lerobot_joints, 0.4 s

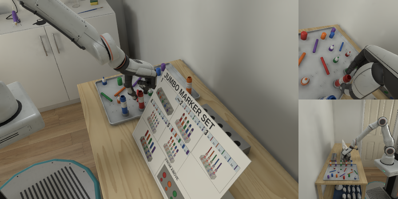R joints 34 16 122 57 25 -97, 556 -228 95, -1 0 -100, 100 0 -1, 17, tips 21 39 177, 21 94 178, 9 62 105, -14 57 94, -30 55 85. Torso joints 496. Base. Camera 130 -900 715, 44 63 -64, 79 -61 -6
{"j1.pos": 34.3, "j2.pos": 16.1, "j3.pos": 121.9, "j4.pos": 56.7, "j5.pos": 25.5, "j6.pos": -96.6, "grip.pos": 13, "thumb_x.pos": 21.1, "thumb_y.pos": 39.4, "thumb_z.pos": 176.6, "index_x.pos": 21.3, "index_y.pos": 93.9, "index_z.pos": 178.0, "middle_x.pos": 9.0, "middle_y.pos": 61.9, "middle_z.pos": 105.5, "ring_x.pos": -14.0, "ring_y.pos": 56.8, "ring_z.pos": 93.9, "little_x.pos": -30.3, "little_y.pos": 55.2, "little_z.pos": 84.8, "t1.pos": 496.0, "forward.pos": 0.0, "left.pos": 0.0, "turn_left.pos": 0.0}

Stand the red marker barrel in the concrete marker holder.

{"j1.pos": 34.3, "j2.pos": 16.1, "j3.pos": 121.9, "j4.pos": 56.7, "j5.pos": 25.5, "j6.pos": -96.6, "grip.pos": 4, "thumb_x.pos": 21.2, "thumb_y.pos": 47.4, "thumb_z.pos": 176.6, "index_x.pos": 21.6, "index_y.pos": 86.2, "index_z.pos": 178.0, "middle_x.pos": 8.9, "middle_y.pos": 61.8, "middle_z.pos": 105.5, "ring_x.pos": -14.1, "ring_y.pos": 56.8, "ring_z.pos": 94.1, "little_x.pos": -30.0, "little_y.pos": 55.3, "little_z.pos": 85.0, "t1.pos": 496.0, "forward.pos": 0.0, "left.pos": -0.1, "turn_left.pos": 0.0}
